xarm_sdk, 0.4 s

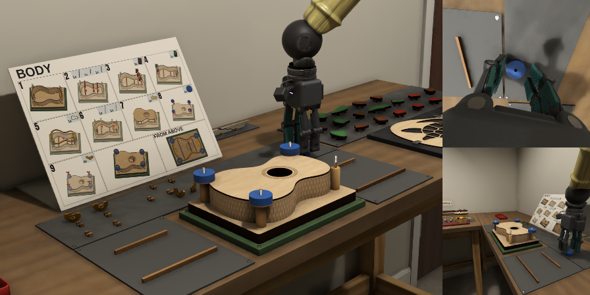R 671 -383 921, 1 0 -100, 90 -44 0, 48. Base. Camera -67 938 1437, 56 -76 -33, -82 -58 -4
arm.set_servo_cartesian([670.7, -382.7, 920.9, 179.8, -0.3, 63.9])
arm.set_gripper_position(364)
base.move(0.0, 0.0, 0.0)

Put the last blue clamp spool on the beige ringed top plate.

arm.set_servo_cartesian([670.9, -382.7, 909.6, 179.8, -0.3, 63.8])
base.move(-0.1, 0.0, 0.0)
